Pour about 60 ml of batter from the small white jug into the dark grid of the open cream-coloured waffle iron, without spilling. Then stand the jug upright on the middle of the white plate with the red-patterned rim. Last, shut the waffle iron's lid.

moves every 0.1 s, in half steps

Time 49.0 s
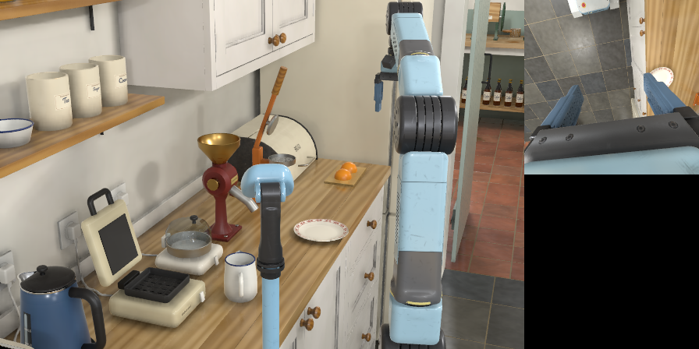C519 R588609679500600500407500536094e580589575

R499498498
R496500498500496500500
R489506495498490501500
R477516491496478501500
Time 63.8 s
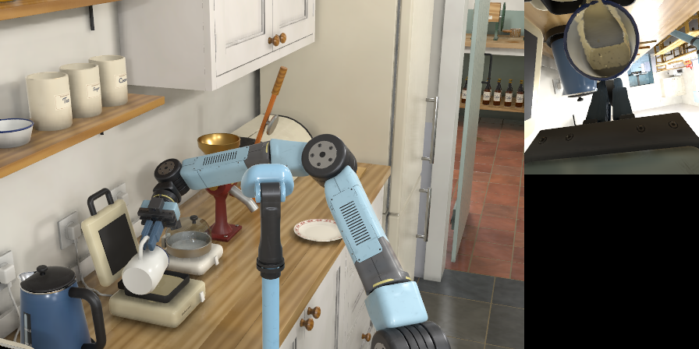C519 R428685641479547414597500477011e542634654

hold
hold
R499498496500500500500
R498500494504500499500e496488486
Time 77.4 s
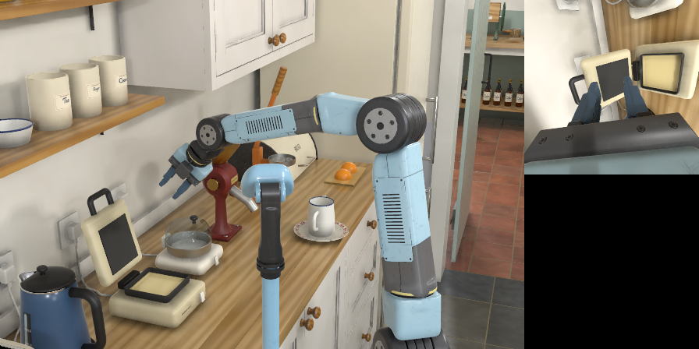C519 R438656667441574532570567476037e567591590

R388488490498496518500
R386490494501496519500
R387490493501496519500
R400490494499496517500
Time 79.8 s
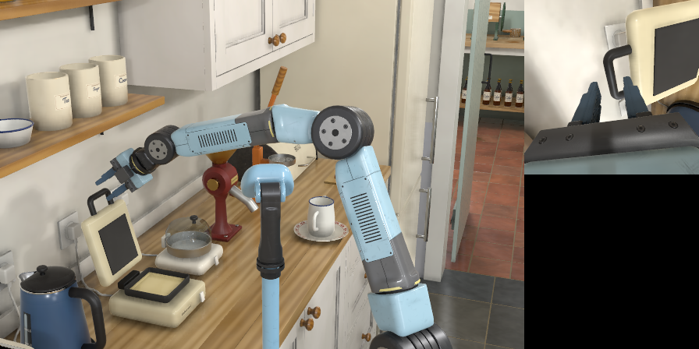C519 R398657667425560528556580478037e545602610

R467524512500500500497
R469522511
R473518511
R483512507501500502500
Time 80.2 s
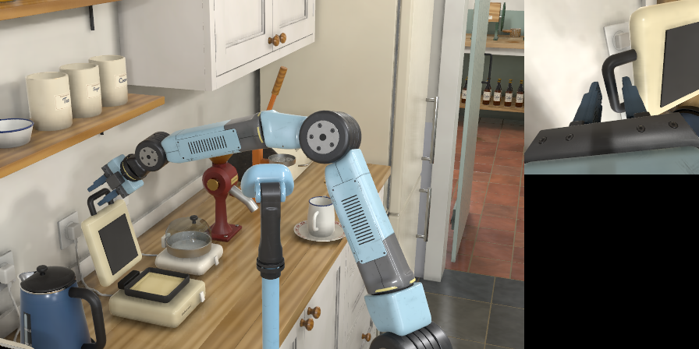C519 R392662670425560528556580478034e538606613

R488506503
hold
R498498501
hold
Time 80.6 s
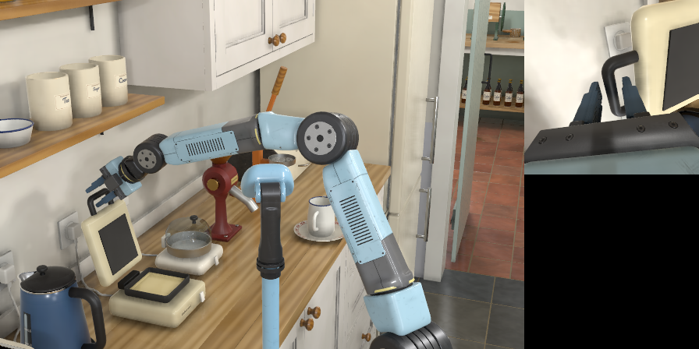C519 R391663670425560528556580479034e537606614

R500498500500500500478
hold
hold
hold
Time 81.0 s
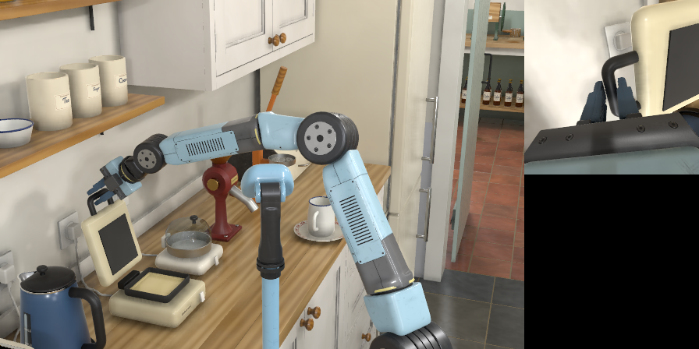C519 R391663670425560528556580479018e537606614

hold
hold
hold
R499496498
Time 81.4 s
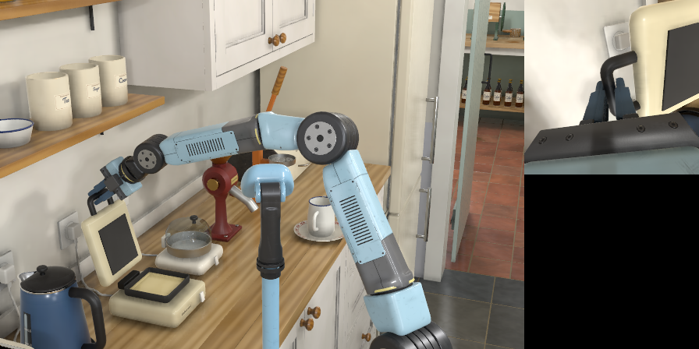C519 R391663670425560528556580478016e537606614

hold
hold
hold
R510492493503498498500
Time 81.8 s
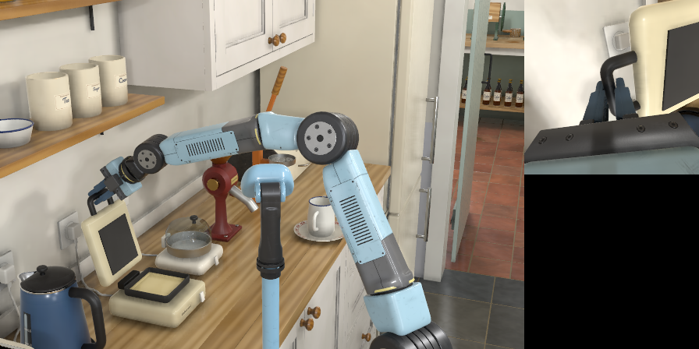C519 R391663670425560528556580478016e537606614

R527488487502498496500
R557484477502498492500
R577484468499498488500
R591490464499498488506
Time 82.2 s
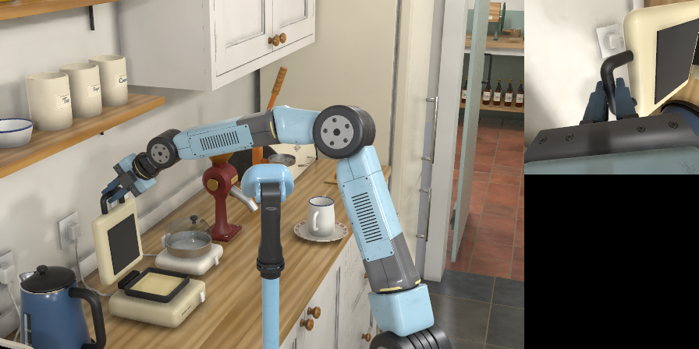C519 R404660665428563527559577477017e546602610

R595500463499500488505
R599512461498500487500
R597522462498498487500
R594534464498498487500
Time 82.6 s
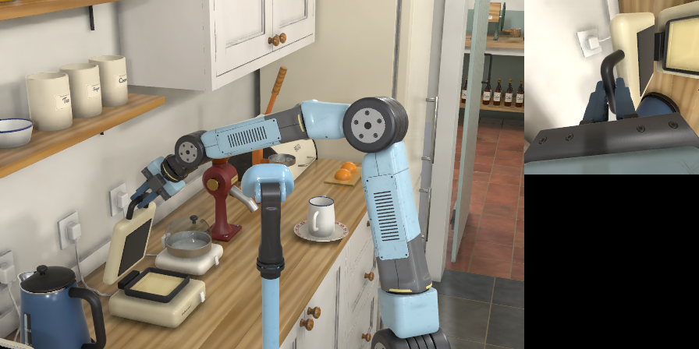C519 R424662657431568525563573475016e560595599

R590544466499500484500
R586554467499500484500
R583562469500498486500
R577570471498498487500
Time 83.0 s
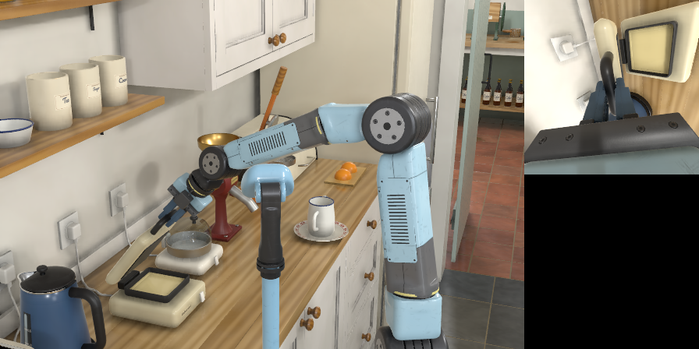C519 R442673651437574524569567474016e569591587

R572574474498498487500
R564580477498498487500
R556582480498500487500
R547582483498500487500
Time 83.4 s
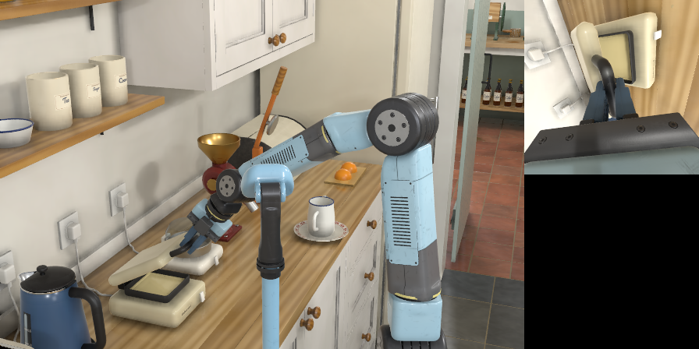C519 R454690646443579522574561472016e571590582

R539578486498500489500
R531568489496498491500e490504521
R523560492497500492500e488504522
R516550494498500494500
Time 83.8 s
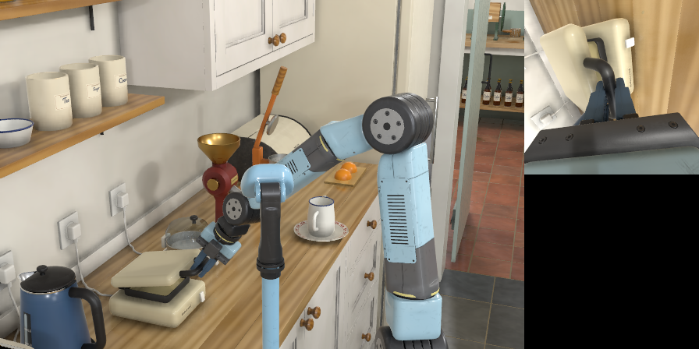C519 R460705644447582521577557471016e569591586

R511542495498500494500
R508532497
R505526497498500497500
R503520498498500497500
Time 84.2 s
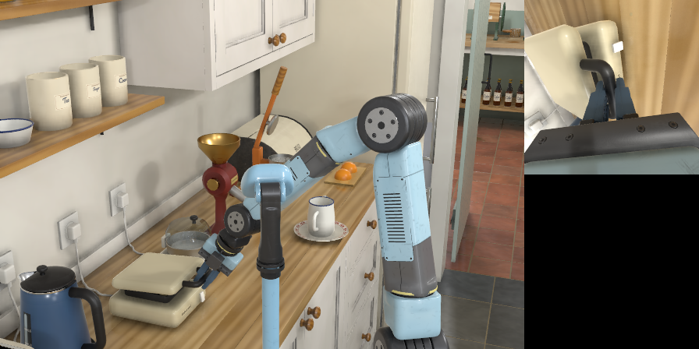C519 R461712643449584520579555471016e567592591

R503518498
R502516499
R502514499499500498500
R502508499
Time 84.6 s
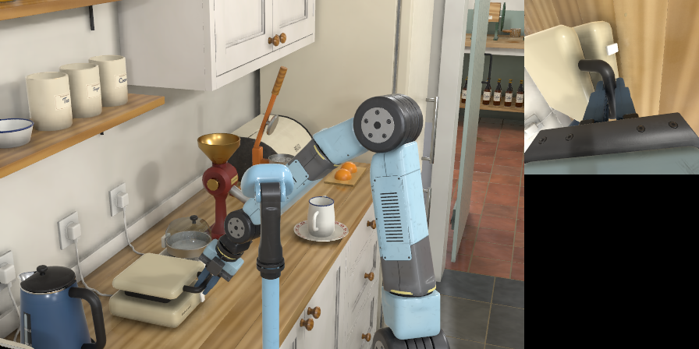C519 R462715643450584520579554471016e566592593

R500506500499500498500
hold
hold
R500498500500500500500
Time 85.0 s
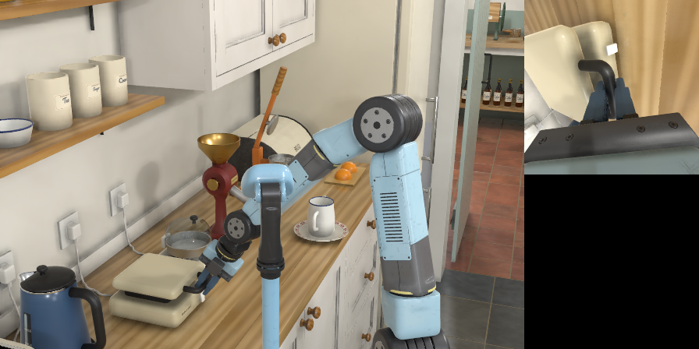C519 R462715643450584519579554471016e566592593

hold
hold
hold
R500498500500500500518
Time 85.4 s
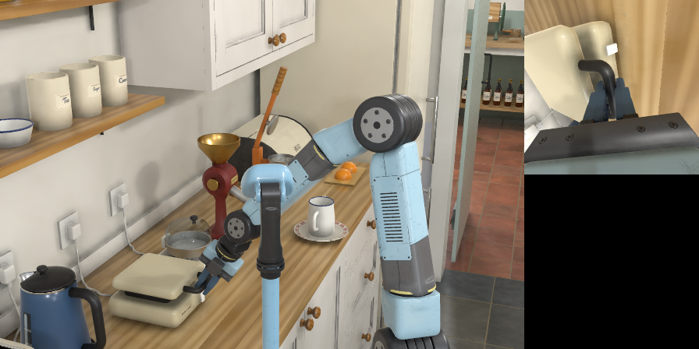C519 R462715643450584519579554471016e566592593

hold
hold
hold
hold
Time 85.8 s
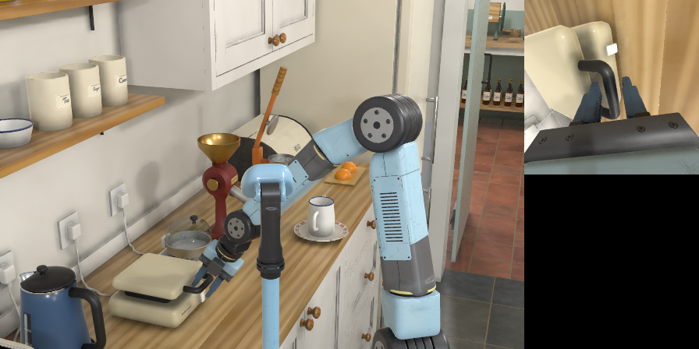C519 R462715643450584519579554471034e566592594

R502494499
R505492497499500498500
R513482494
R519468492
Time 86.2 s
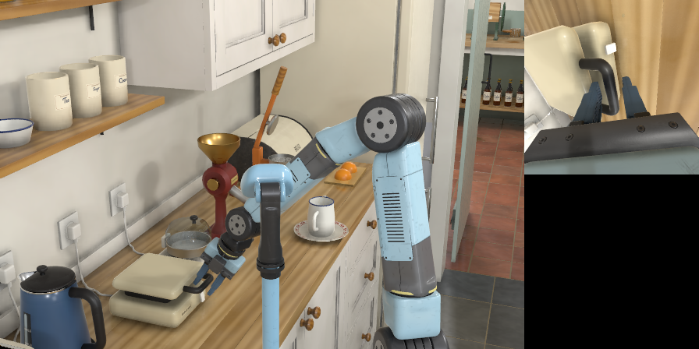C519 R463714642451585519580553471034e567592592

R525452491
R528440488e518484411
R532430486
R532424486
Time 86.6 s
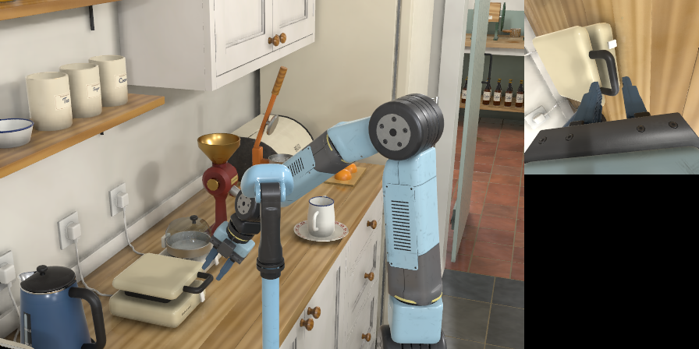C519 R470700640451585519580553471034e571589573

R531428489
R526434488
R519450489
R513466494
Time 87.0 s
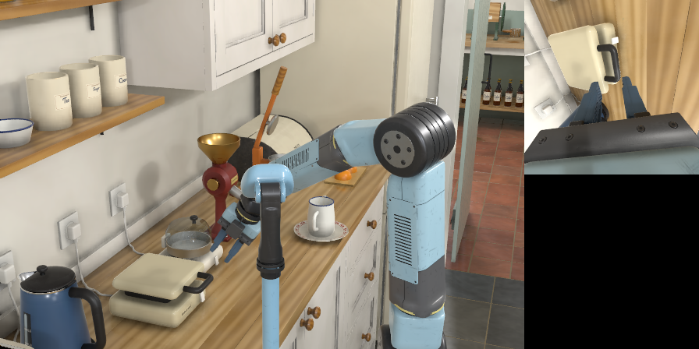C519 R475688638450585519580553471034e570589553

R506482498
hold
hold
hold
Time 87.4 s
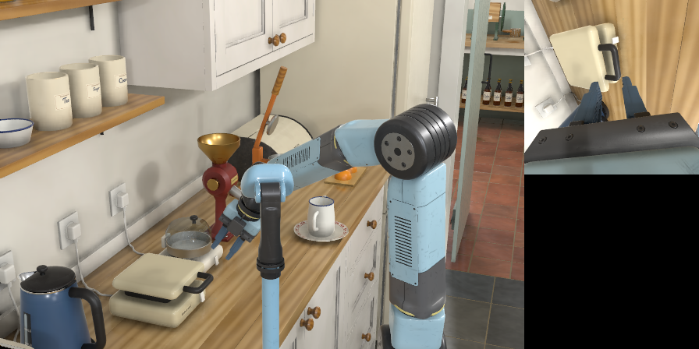C519 R475686638451585519580553471034e571590550

hold
hold
hold
hold
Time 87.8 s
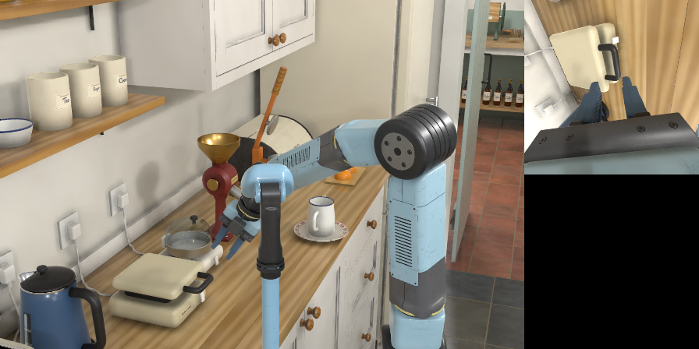C519 R475686638451585519580553471034e571590550

hold
hold
hold
hold
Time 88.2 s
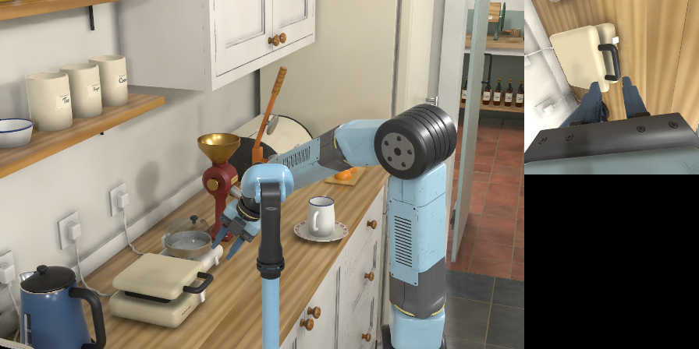C519 R475686638451585519580553471034e571590550

hold
hold
hold
hold
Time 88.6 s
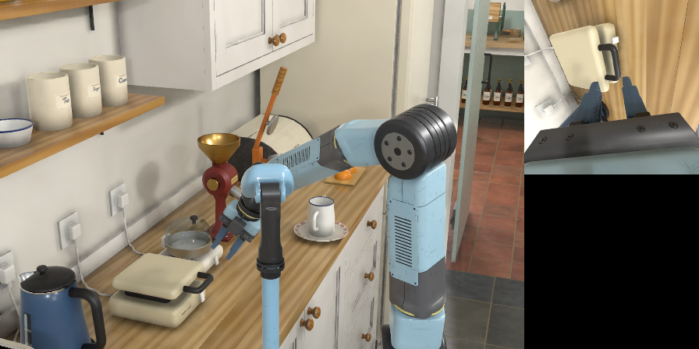C519 R475686638451585519580553471034e571590550

hold
hold
hold
hold
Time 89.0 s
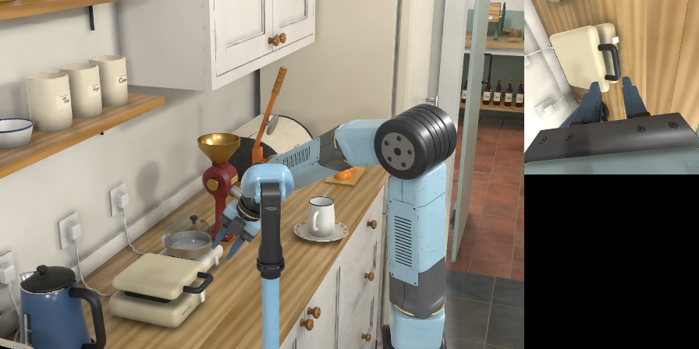C519 R475686638451585519580553471034e571590550

done
